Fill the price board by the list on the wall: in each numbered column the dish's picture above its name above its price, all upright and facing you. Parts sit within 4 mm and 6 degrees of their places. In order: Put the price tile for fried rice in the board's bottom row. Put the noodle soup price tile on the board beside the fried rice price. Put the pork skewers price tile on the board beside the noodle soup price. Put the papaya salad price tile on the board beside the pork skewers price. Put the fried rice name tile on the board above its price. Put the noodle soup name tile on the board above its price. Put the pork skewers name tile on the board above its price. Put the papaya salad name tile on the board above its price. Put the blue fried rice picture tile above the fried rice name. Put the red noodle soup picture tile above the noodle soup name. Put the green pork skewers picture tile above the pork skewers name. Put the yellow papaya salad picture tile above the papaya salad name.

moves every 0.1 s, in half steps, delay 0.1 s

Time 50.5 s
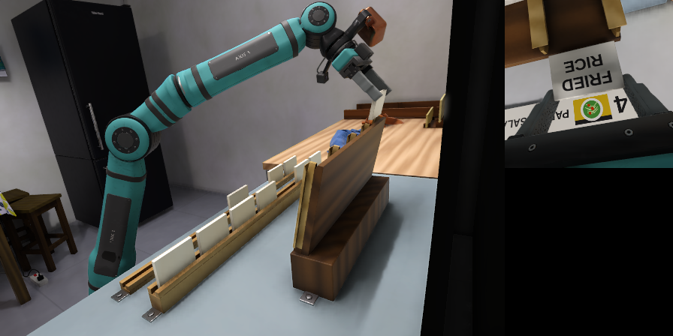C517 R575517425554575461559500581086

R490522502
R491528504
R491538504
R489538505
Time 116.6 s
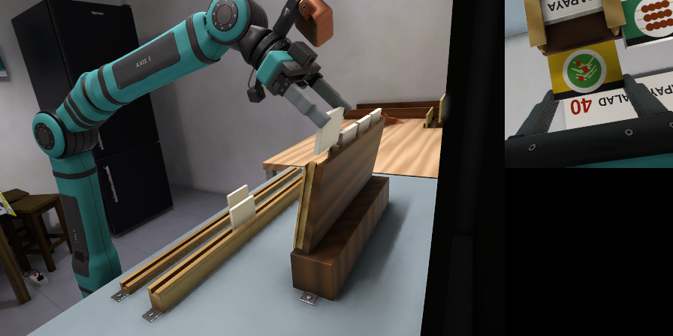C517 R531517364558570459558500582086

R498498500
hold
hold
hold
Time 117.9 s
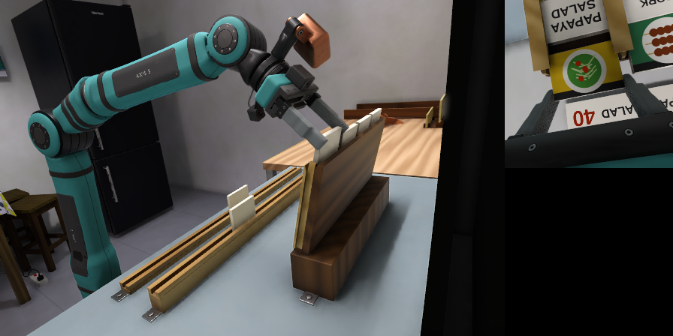C517 R529526365558569457559501581086

hold
R498498500
hold
hold
R498498499500500500510
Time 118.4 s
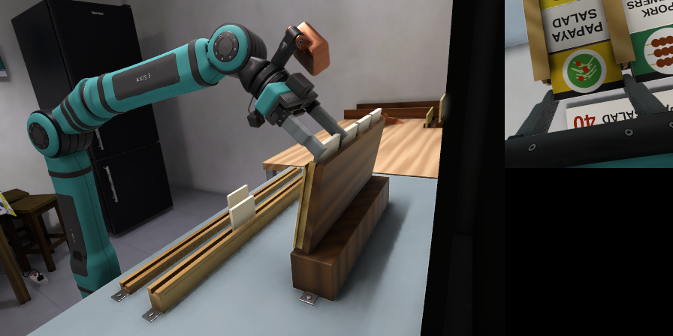C517 R529528366558569458558501581086

R496496499500500500506
hold
hold
hold
R494496501
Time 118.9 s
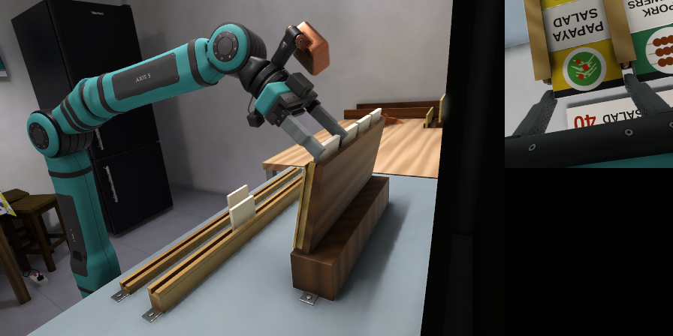C517 R528528365558569458558501581092

R489490505
R480482511
R465472523
R444462539500500498500
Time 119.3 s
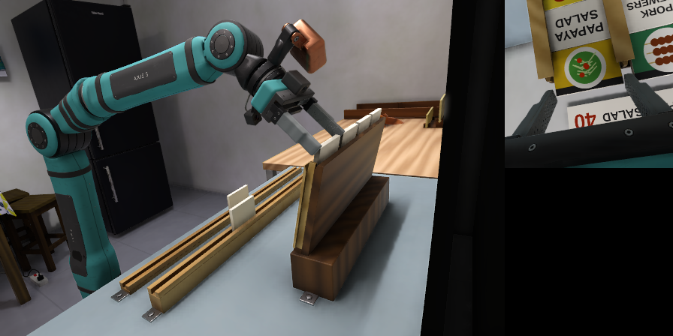C517 R527526367558569458558501581092

R425462554499500496500
R407466564497500495500
R405478565496500493500
R414486559496500493500
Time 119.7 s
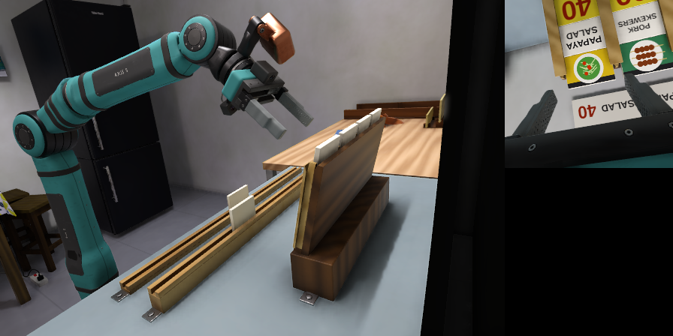C517 R514520376560567457559500581092

R432492548497500495500
R449498535
R467498523
R483498513500500500500
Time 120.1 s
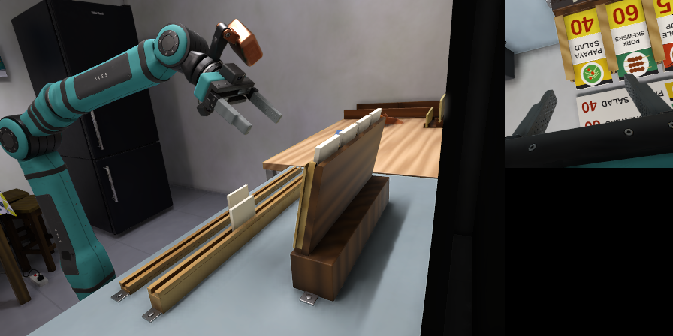C517 R502519384562564455558500581092

hold
hold
R498498500
hold
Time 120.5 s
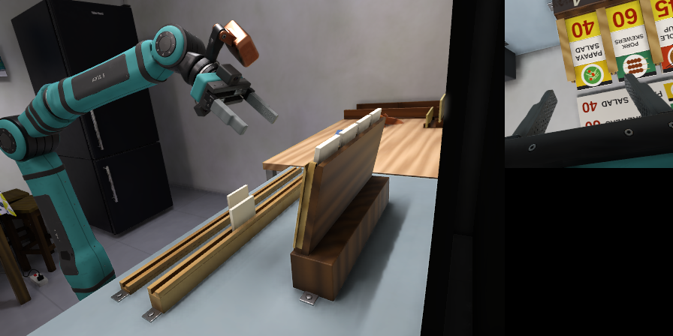C517 R501519385562565455558500581092

hold
hold
hold
hold
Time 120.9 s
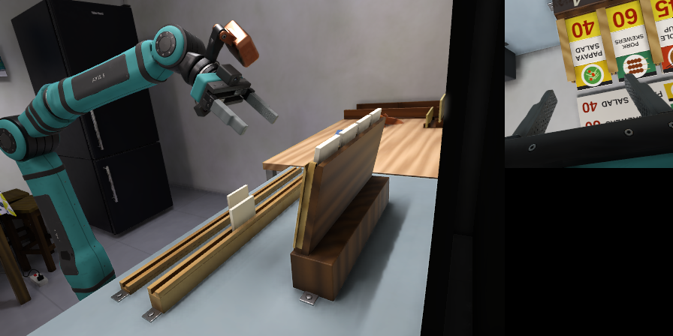C517 R501519385562565455558500581092

hold
hold
hold
hold
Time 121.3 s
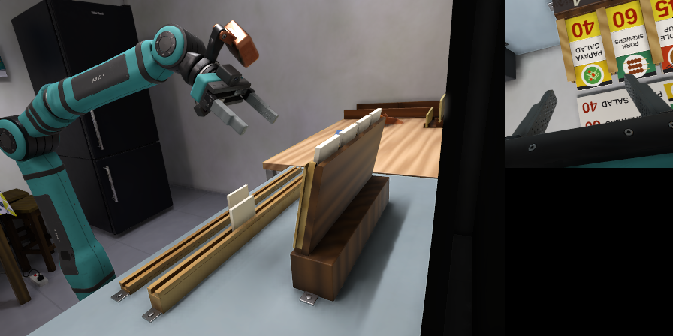C517 R501519385562565455558500581092

done
